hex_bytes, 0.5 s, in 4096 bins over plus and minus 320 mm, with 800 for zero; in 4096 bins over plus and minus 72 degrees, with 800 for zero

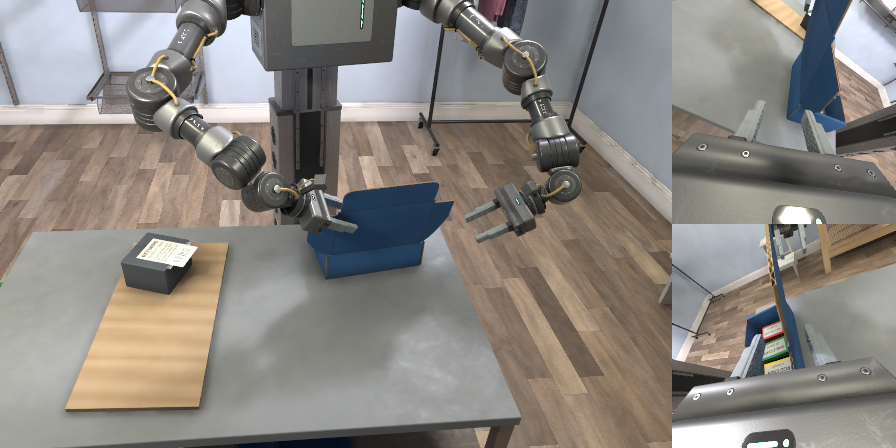R 47 675 994, 80 49 36, 26 25 -93, 56. L 346 722 1032, -87 48 -10, -25 -25 93, 52. Base. Camera 876, 2 57 82, 100 -4 0

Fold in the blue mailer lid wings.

8008008008008008007D280080080080080080086B800800800
